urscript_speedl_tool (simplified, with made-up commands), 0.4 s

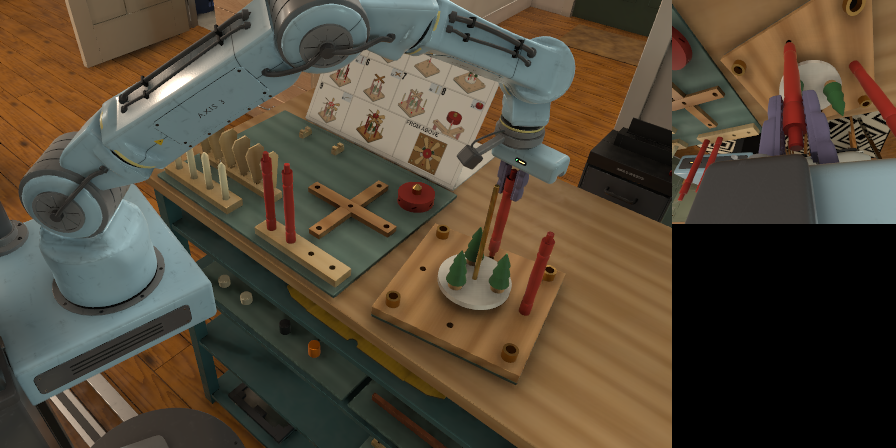R 271 536 718, 0 100 0, 68 0 -74, 16. Base. Camera 710, 1 65 76, 100 -1 0

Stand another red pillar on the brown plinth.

speedl(in_tool([0.000, 0.000, 0.021, 0.00, 0.00, 0.00]), a=5)
rq_move(255)
set_base([0.000, 0.000, 0.000])
